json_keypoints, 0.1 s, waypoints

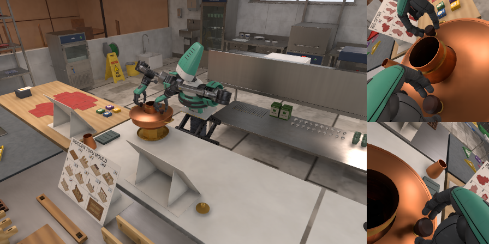R 483 -175 232, -1 -1 -100, 99 -15 -1, 38, tips 15 20 124, 23 72 125, 6 73 126, -10 41 62, -21 39 56. L 477 33 233, 0 1 -100, -37 93 1, 37, tips 15 -20 125, 24 -73 125, 6 -73 125, -10 -40 62, -22 -40 56. Base. Camera 1579 1115 981, -68 -55 -48, -62 78 0
{"right": {"points": [484.0, -173.3, 352.4, 454.6, -170.3, 232.6, 511.5, -179.1, 232.3], "thumb": [15.2, 20.3, 124.2], "index": [23.3, 72.5, 125.3], "middle": [6.3, 73.1, 125.7], "ring": [-9.6, 40.9, 62.2], "little": [-21.3, 39.4, 56.3]}, "left": {"points": [477.9, 32.4, 352.6, 466.9, 60.1, 232.9, 488.1, 6.8, 232.3], "thumb": [15.1, -20.5, 124.7], "index": [23.6, -72.9, 125.1], "middle": [6.4, -72.9, 125.2], "ring": [-10.1, -40.3, 62.2], "little": [-21.7, -39.7, 56.1]}, "base": [0.0, 0.0, 0.000]}

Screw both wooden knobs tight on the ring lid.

{"right": {"points": [483.6, -174.5, 352.2, 456.0, -184.8, 232.4, 510.6, -165.4, 232.1], "thumb": [15.3, 20.4, 124.2], "index": [23.2, 72.6, 125.2], "middle": [6.3, 72.8, 125.8], "ring": [-9.7, 40.9, 63.3], "little": [-21.3, 39.4, 58.3]}, "left": {"points": [478.3, 32.5, 353.2, 455.3, 51.2, 233.3, 499.8, 13.4, 233.1], "thumb": [14.9, -20.6, 124.7], "index": [23.6, -72.4, 125.0], "middle": [6.5, -72.7, 125.1], "ring": [-10.1, -40.3, 64.2], "little": [-21.7, -40.2, 57.7]}, "base": [0.2, 0.1, 0.000]}
